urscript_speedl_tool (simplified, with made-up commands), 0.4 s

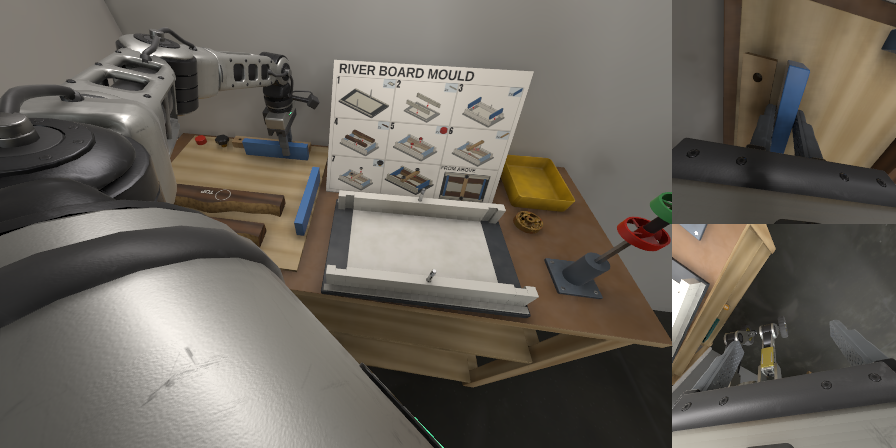R 433 226 -43, 0 100 0, 70 0 -71, 110. L -141 446 631, 0 100 0, -15 0 -99, 23. Base. Head 45 52. Camera 487, 0 79 62, 100 0 0

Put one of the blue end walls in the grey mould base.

right: speedl(in_tool([0.000, 0.000, 0.000, 0.00, 0.00, 0.00]), a=5)
right: rq_move(0)
left: speedl(in_tool([0.000, 0.000, -0.005, 0.00, 0.00, 0.00]), a=5)
left: rq_move(255)
set_base([0.000, 0.000, 0.000])
set_head([0.00, 0.00])
